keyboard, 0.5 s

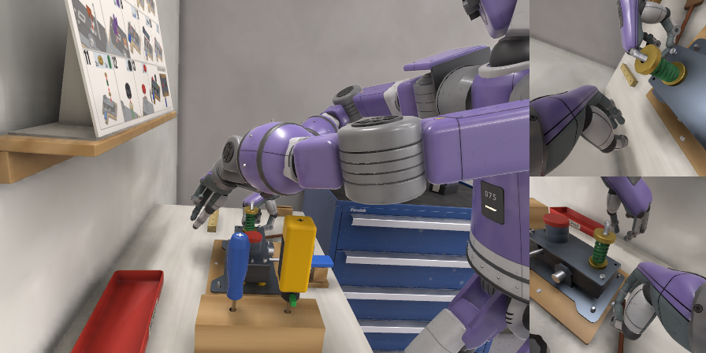R 14 374 792, 6 97 -22, -97 0 -26, 0, tips 17 37 106, 19 51 108, 7 44 67, -10 41 60. L -127 305 696, -49 87 -8, 17 0 -99, 20, tips 15 -29 125, 24 -64 126, 6 -64 125, -10 -40 66. Base. Camera 403, 2 26 96, 100 -9 0

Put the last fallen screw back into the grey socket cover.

R> a17 f3 w46 i6 q12 j2 L> x1
